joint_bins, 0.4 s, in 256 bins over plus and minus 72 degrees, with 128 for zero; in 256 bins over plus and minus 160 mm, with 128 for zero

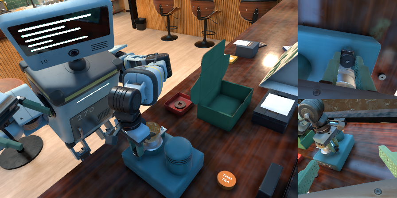R joints 74 82 14 138 -73 77 34, 344 -283 322, 77 49 -42, 51 -86 -7, 110. L joints 129 -4 -83 67 -79 100 -21, 493 -81 133, 0 0 -100, -100 7 0, 26. Torso joints 427. Base. Camera 846 -325 650, -58 55 -60, 74 66 -12

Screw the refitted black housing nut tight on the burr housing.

128 128 128 128 128 128 128 255 126 128 131 128 125 130 63 45 128 128 128 128
